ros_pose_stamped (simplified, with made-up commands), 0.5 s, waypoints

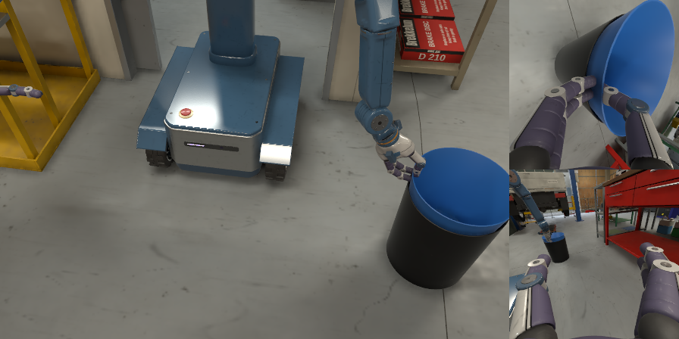R 620 -347 575, 36 93 -7, 93 -36 -3, 126, tips 0 -75 146, 12 74 147, -12 74 147. L 433 587 329, -3 59 -81, 25 79 56, 0, tips 0 10 146, 12 -4 146, -12 -7 147. Camera 1251 294 1202, -66 -10 -75, -15 99 0
right_pose: {position: {x: 0.6204, y: -0.3470, z: 0.5746}, orientation: {x: -0.607, y: -0.406, z: -0.557, w: 0.395}}
right_gripper: {position: 0.1261}
right_thumb: {thumb_x: 0.0000, thumb_y: -0.0749, thumb_z: 0.1456}
right_index: {index_x: 0.0115, index_y: 0.0736, index_z: 0.1467}
right_middle: {middle_x: -0.0115, middle_y: 0.0736, middle_z: 0.1467}
left_pose: {position: {x: 0.4330, y: 0.5869, z: 0.3291}, orientation: {x: -0.115, y: -0.944, z: -0.303, w: 0.054}}
left_gripper: {position: 0.0000}
left_thumb: {thumb_x: 0.0000, thumb_y: 0.0103, thumb_z: 0.1455}
left_index: {index_x: 0.0115, index_y: -0.0036, index_z: 0.1458}
left_middle: {middle_x: -0.0115, middle_y: -0.0074, middle_z: 0.1467}

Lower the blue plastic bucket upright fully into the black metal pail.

right_pose: {position: {x: 0.6198, y: -0.3475, z: 0.5750}, orientation: {x: -0.607, y: -0.406, z: -0.558, w: 0.394}}
left_pose: {position: {x: 0.4349, y: 0.5872, z: 0.3311}, orientation: {x: -0.114, y: -0.942, z: -0.312, w: 0.053}}
left_gripper: {position: 0.0005}
left_thumb: {thumb_x: 0.0000, thumb_y: -0.0220, thumb_z: 0.1231}
left_index: {index_x: 0.0115, index_y: 0.0168, index_z: 0.1346}
left_middle: {middle_x: -0.0115, middle_y: 0.0168, middle_z: 0.1337}
